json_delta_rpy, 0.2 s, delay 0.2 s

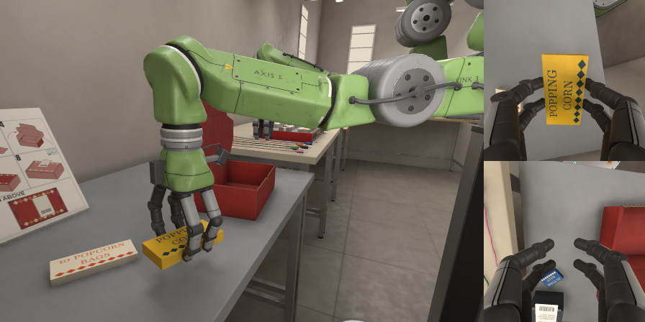R 508 -228 150, 0 0 -100, 4 100 0, 28, tips 19 -22 146, 18 22 147, -18 22 147, -18 -22 147. L 526 357 70, 1 0 -100, -87 49 -1, 53, tips 18 34 146, 18 -35 146, -18 -35 146, -18 34 146. Base. Camera 344 706 300, 24 -94 -25, -97 -25 2

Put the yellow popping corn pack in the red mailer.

{"left": {"position": {"x": -8.9, "y": -44.4, "z": 10.9}, "rotation": {"roll": -0.1, "pitch": -0.3, "yaw": 4.2}, "grip": 0.30}}
